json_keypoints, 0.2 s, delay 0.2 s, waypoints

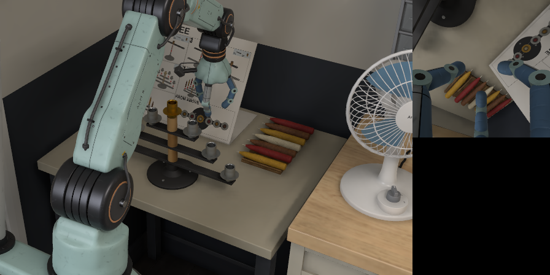R 548 57 166, 7 4 -100, 98 19 8, 52, tips 0 -34 147, 30 17 147, -29 17 147. Base. Camera -771 -627 1039, 74 39 -55, 48 -88 2
{"arm": {"points": [539.4, 52.4, 285.9, 512.8, 50.4, 163.5, 583.0, 64.4, 169.1], "thumb": [0.0, -33.5, 146.6], "index": [29.6, 17.1, 146.5], "middle": [-29.4, 17.0, 146.8]}, "base": [0.0, 0.0, 0.000]}

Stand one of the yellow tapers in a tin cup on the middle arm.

{"arm": {"points": [557.4, -25.6, 235.7, 533.7, -27.1, 112.7, 604.2, -17.5, 119.8], "thumb": [0.0, -33.6, 146.6], "index": [29.8, 17.1, 146.5], "middle": [-29.2, 16.8, 147.0]}, "base": [0.5, 0.3, 0.000]}
